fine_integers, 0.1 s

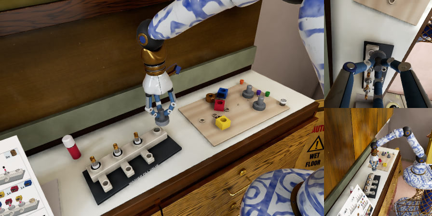R 545 -17 148, 0 0 -100, -80 60 0, 16, tips 0 -16 146, 14 8 146, -13 8 146. Base. Camera 198 358 562, 53 -58 -62, -78 -61 -9
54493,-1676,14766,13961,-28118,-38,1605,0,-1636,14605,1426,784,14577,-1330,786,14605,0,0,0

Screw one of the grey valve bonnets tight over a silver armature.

57117,2831,14750,17705,-26020,55,135,0,-718,14168,216,74,13884,-139,90,13918,-10,9,0
